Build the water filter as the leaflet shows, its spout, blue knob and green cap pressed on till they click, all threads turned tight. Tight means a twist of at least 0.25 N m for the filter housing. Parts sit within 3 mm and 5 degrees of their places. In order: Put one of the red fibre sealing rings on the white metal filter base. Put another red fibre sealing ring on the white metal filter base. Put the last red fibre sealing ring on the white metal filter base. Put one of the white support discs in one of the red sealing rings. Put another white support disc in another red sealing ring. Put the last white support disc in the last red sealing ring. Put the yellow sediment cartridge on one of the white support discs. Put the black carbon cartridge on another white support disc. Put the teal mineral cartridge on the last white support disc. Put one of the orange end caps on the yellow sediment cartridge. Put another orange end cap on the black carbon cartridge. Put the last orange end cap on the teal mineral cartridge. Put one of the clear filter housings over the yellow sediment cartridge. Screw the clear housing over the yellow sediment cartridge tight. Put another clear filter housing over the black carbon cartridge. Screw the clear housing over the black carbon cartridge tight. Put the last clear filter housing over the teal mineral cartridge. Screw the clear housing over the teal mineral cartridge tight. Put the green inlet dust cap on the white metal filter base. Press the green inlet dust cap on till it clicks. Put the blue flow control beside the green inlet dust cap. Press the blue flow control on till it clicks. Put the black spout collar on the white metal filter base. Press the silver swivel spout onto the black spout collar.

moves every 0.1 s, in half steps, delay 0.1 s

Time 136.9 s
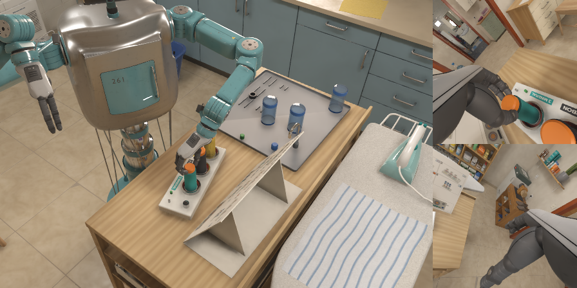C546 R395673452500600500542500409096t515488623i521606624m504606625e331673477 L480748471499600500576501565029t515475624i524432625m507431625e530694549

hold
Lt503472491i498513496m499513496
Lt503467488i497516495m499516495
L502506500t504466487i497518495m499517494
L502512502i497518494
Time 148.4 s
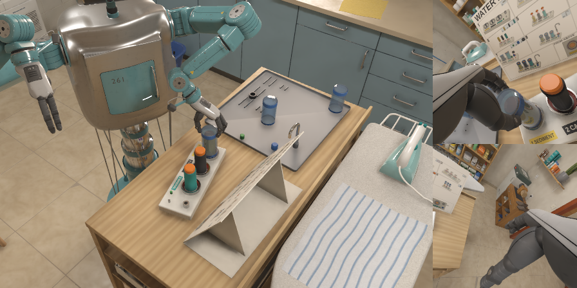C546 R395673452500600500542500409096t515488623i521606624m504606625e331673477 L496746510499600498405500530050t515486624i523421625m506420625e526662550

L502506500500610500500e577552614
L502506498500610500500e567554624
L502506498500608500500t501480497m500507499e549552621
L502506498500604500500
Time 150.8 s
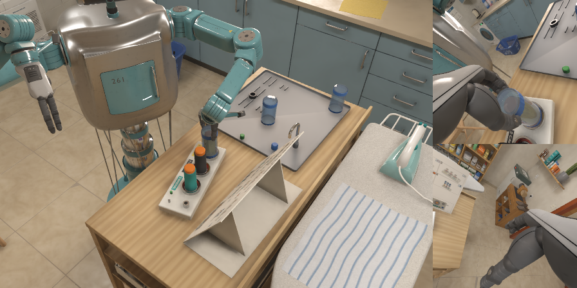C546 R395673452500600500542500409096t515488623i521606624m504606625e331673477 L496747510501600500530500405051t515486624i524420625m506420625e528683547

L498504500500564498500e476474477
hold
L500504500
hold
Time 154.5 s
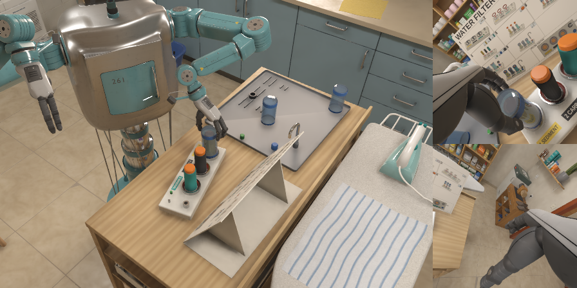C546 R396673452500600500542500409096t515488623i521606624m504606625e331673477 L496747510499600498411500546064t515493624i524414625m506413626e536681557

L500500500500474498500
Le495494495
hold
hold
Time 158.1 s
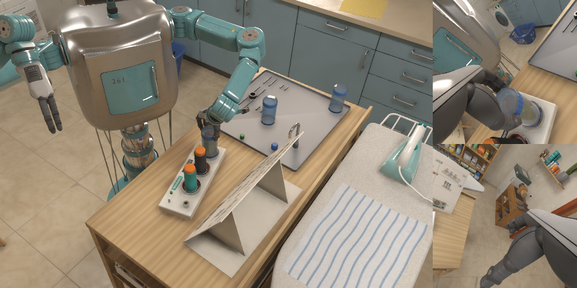C546 R396673452500600500542500409096t515488623i521606624m504606625e331673477 L496748510501600500550500414051t515486624i524420625m506420625e532685551

L498498500500608498500e463482459
L498498500500608500500e465464467
L498498500500606500500
L498498500500590498500e480466486
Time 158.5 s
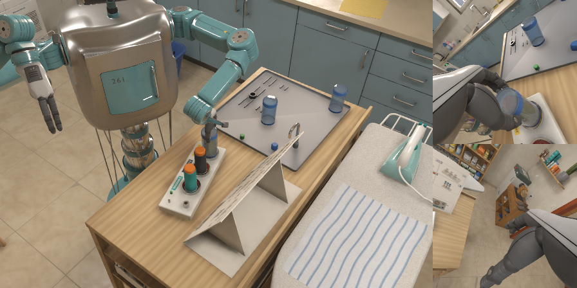C546 R396673452500600500542500409096t515488623i521606624m504606625e330673477 L496748510501600499476499403051t515486624i524420625m506420625e524681542

L498498500500552498500
hold
hold
hold
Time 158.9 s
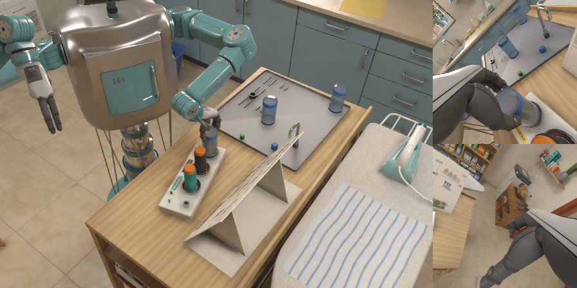C546 R396673452500600500542500409096t515488623i521606624m504606625e330673477 L496748510502600499446500416051t515486624i524420625m506420625e522677541

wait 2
L500496502500496500500t500489499i499505500m500505499
L500496502500494500500t500498500i500501500m500501500
L500496500500490500500t500501500i500499500m500499500
L500496500500482500500t500501500i500498500m500498500
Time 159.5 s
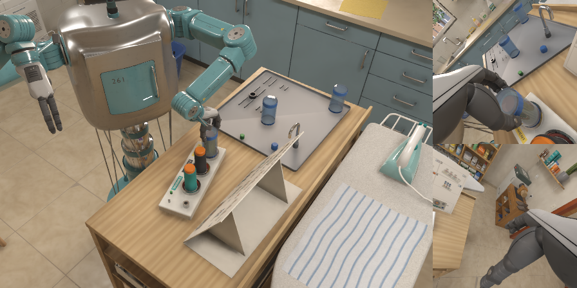C546 R396673452500600500542500409096t515488623i521606624m504606625e330673477 L496748510502600499448500415052t515487625i524420625m506419625e522677541

L500498500500448500500t500502500i500498500m500498500
L500500500500414500500t500502500i500497500m500498500e511510508
L500502500500398500500t501505500i500495500m500495500
L500500500500396500500m500497500
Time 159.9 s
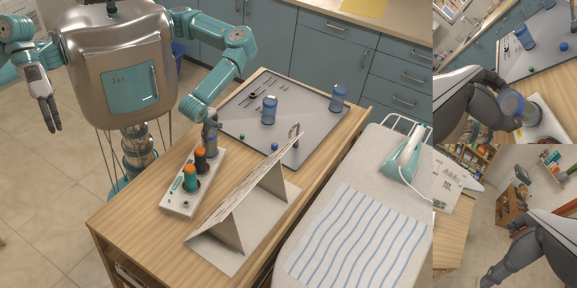C546 R395673452500600500542500409096t515488623i521606624m504606625e330673477 L496748510502600499481500402057t515489625i525417625m506417626e523678542

L500500500500394502500i499498500e536512537
L502500500500394500500t500501500
L502500500500394500500e544500559
L500500500500394500500
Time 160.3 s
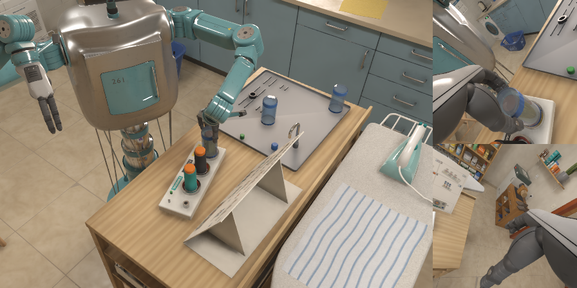C546 R395673452500600500542500409096t515488623i521606624m504606625e331673477 L496748510502600501555500416064t515493625i524414625m506414626e530681549

L500500500500396500500e545498577
L500500502500396502500
L502500500500394502500e537490588
L502500500500394500500
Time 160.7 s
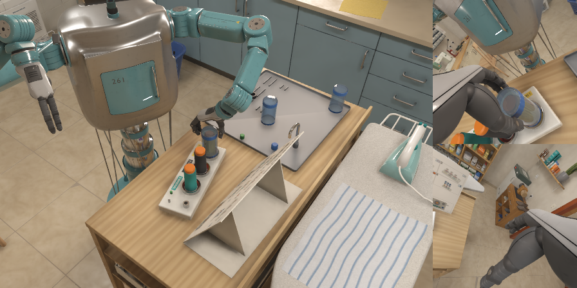C546 R395673452500600500542500409096t515488623i521606624m504606625e331673477 L496748510501600502598499478064t515493625i524414625m506414626e539681565

L500500500500396500500
L500500502500400500500e511476571
L500500500498414502500
L498498500498430502500
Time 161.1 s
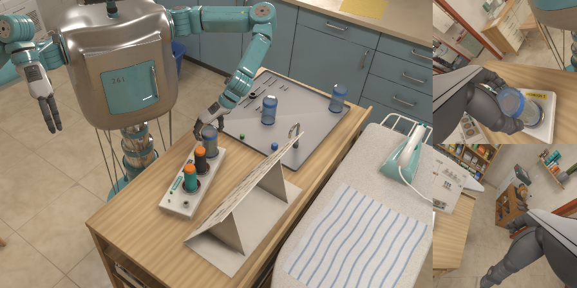C546 R396673452500600500542500409096t515488623i521606624m504606625e330673477 L496748510500600502586499551064t515493625i524414625m506414626e544677581

L498500500500438500500
L498500500502438500500e501494516
L498500500500438502500e505522517
L500500500500436500500e511540518
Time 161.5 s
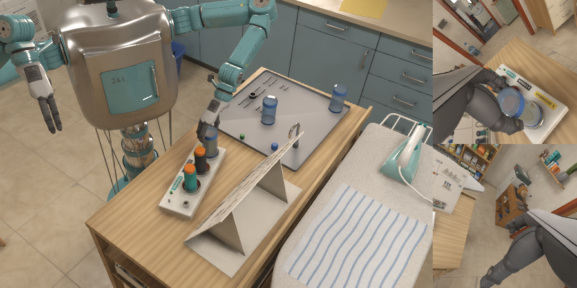C546 R395673452500600500542500409096t515488623i521606624m504606625e330673477 L496748510499600502553499585064t515493625i524414625m506414626e544672587

Re500500500 L502500498500432500500e507550505
Re500498500 L502500498500416500500e503548482
L502498498498400500500
L500498498498392500500
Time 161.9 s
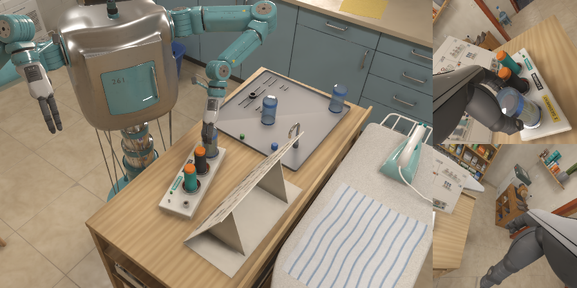C546 R396673452500600500542500409096t515488623i521606624m504606625e330673477 L496748511498600502504498600064t515493625i524414625m506414626e546681587

L498500498498392500500
L498500498500394500500e461494381
L500502498500394498500
L500500500502394498500e446496395
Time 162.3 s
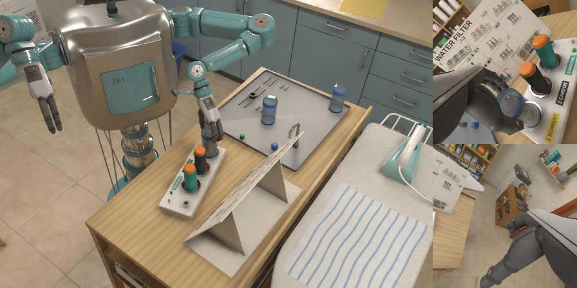C546 R396673452500600500542500409096t515488623i521606624m504606625e330673477 L496748510497600499434499575064t515493625i524414625m506414626e541683568

L498500502502402498500e445478411
L500500500502440498500
L500500500500478498500e482486478
hold
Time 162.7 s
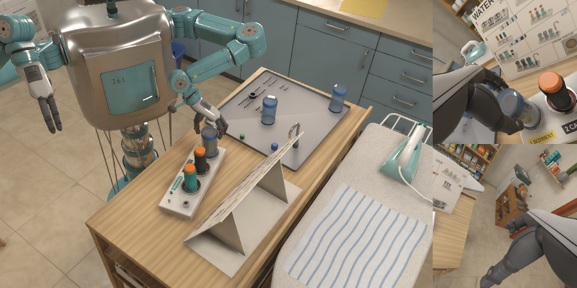C546 R395673452500600500542500409096t515488623i521606624m504606625e330673477 L496748510499600498402500521064t515493625i524414625m506414626e532681551

hold
Lm500501500
L500502498502504500500t500494500i500506500m500506500
L502502500502506500500t500489500i500512500m500512500
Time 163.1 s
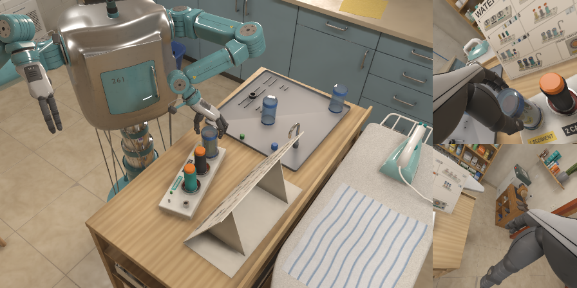C546 R395673452500600500542500409096t515488623i521606624m504606625e330672477 L496748510500600498402500519064t515493625i524414625m506414626e531680550

L502502500500510500500t500489500
L500502500500518500500t500498500i500499500m500500499
L500502500500552500500t500491499i499500500m500501499
L500502500500586500500t500484498i499504499m500504498e540488568
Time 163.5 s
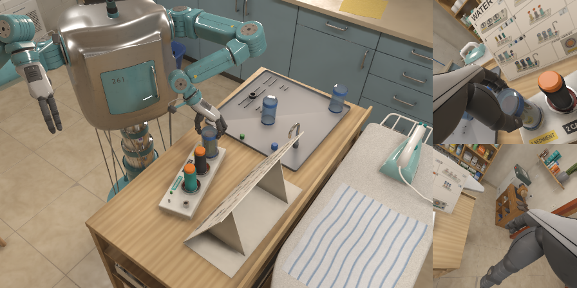C546 R396673452500600500542500409096t515488623i521606624m504606625e330672477 L496748510500600499404500527053t516489625i524421626m506421626e532680552

L502500500500602502500t500484498i499506499m500506499
L502500500500606502500t500482497i500510499m500510498e545494608
L502500500498606500500
L502500500498606500500e529500607
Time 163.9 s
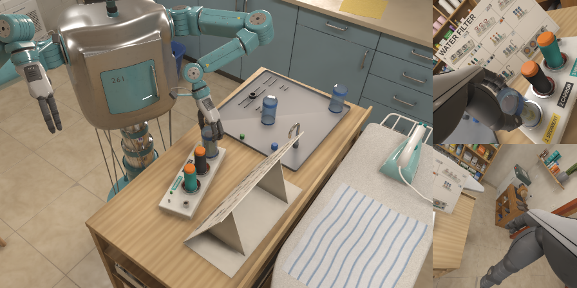C546 R395673452500600500542500409096t515488623i521606624m504606625e330672477 L496749510498600500442499581051t516487624i523420625m506420625e541678569

L502500500500602500500
L502500500500596502500e504482558
L500500500500586502500
L502500498500572502500
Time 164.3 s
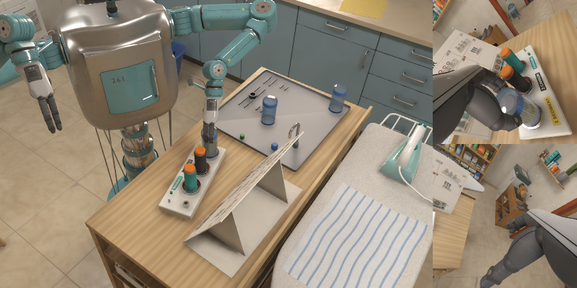C546 R395673452500600500542500409096t515488623i521606624m504606625e330673477 L496749511499600501511499599051t516486624i524420625m506420625e545676586

L502500498500564500500e499494496
L502500498500564500500e505518497
L502500498500566500500e506542489
L502500498500570500500e503552482
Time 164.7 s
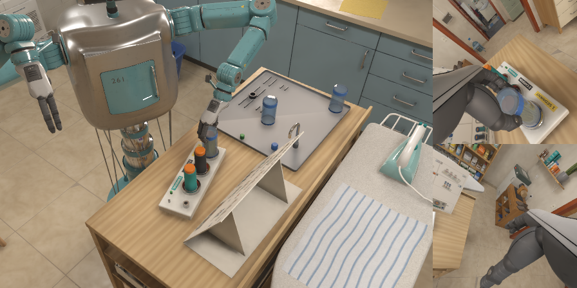C546 R395673452500600500542500409096t515488623i521606624m504606625e330672477 L496749511499600501557499582051t516487624i524420625m506421625e545675587

L502498498500578500500
L502498498500592500500
L500500498500602500500
L500500498500606500500t498483498
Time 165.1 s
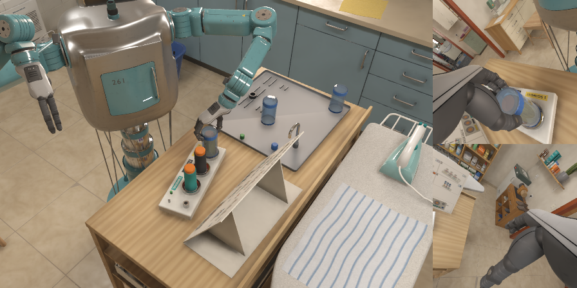C546 R395673452500600500542500409096t515488623i521606624m504606625e331673477 L496749510499600502592500539051t517486624i524420626m507420625e545684580

L500498498500608500500
L500498498500608500500e461506410
L500498498500608498500
L500498498500608498500e450490416
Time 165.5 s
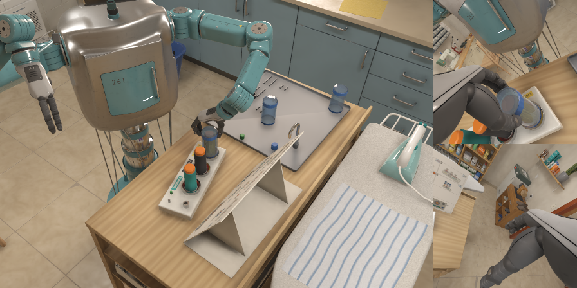C546 R396673452500600500542500409096t515488623i521606624m504606625e331673477 L496749510500600502593501464051t516486624i524420626m507420625e539687563

L500500498500608498500
L500498498500608498500e454486439
L500498500500608498500
L500498498500608498500e463482459
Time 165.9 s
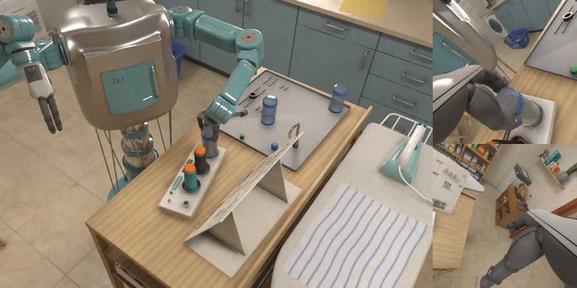C546 R396673452500600500542500409096t515488623i521606624m504606625e330673477 L496749510501600501542500409051t516486624i524420626m507420625e530685548

L500498498498608498500e465462467
L500498500498608498500
L500498500500592498500e480466486
L500498498500552498500
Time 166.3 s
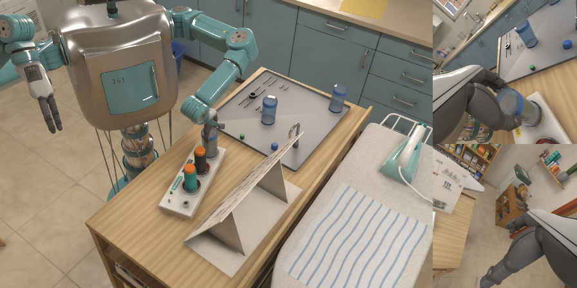C546 R396673452500600500542500409096t515488623i521606624m504606625e330672477 L496749510501600499467499406051t515487624i524420626m506420625e523680541

hold
hold
hold
hold
hold
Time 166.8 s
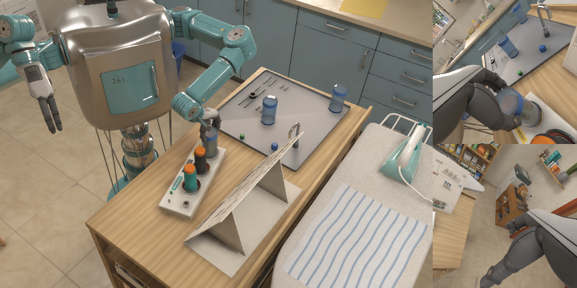C546 R396673452500600500542500409096t515488623i521606624m504606625e330673477 L496749510501600499446500416051t515487624i524421626m506420625e522677541

L500496500500498500500t500489499i499506499m500506499
L500496500500494500500t500498500i500501500m500501500
L500496500500490500500t500501500i500499500m500499500
L498496500500480500500t500501500i500498500m500499500
L498498500500448500500t501502500i500498500m500498500
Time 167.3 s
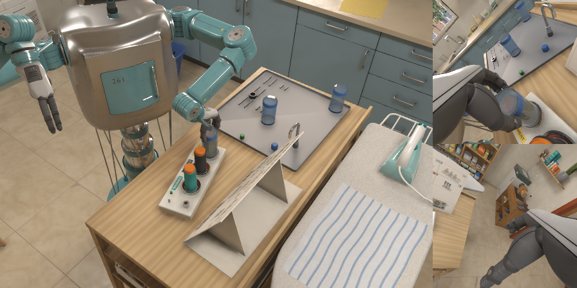C546 R396673452500600500542500409096t515488623i521606624m504606625e330672477 L496749510501600499451500413054t514488625i524419626m506419626e522677541

L500500500500416500500t501502500i500497500m500498500e512510510
L500502500500398500500t501505500i500495500m500495500
L502500500500394500500t500504500m500496500e528508527
L500500500500394500500
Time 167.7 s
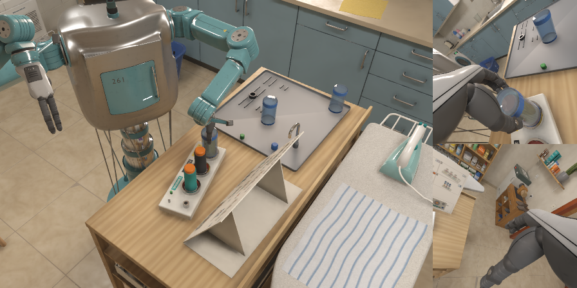C546 R396673452500600500542500409096t515488623i521606624m504606625e330673477 L496748510502600500510500400062t515491625i524415626m507415626e524680543

L500500500500394500500t500501500
L502502500500394500500e545506557
L502500500500394500500
L500498500500396500500e545496577
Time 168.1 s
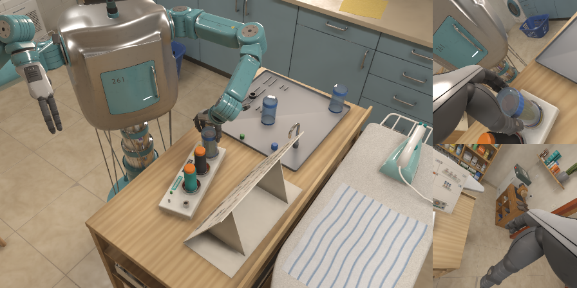C546 R396673452500600500542500409096t515488623i521606624m504606625e330673477 L496749510502600501577499436065t515493625i524413626m507413626e533681552

L500500502500396502500
L500500502500394502500e537490588
L502500500500394500500
L502500500500396500500
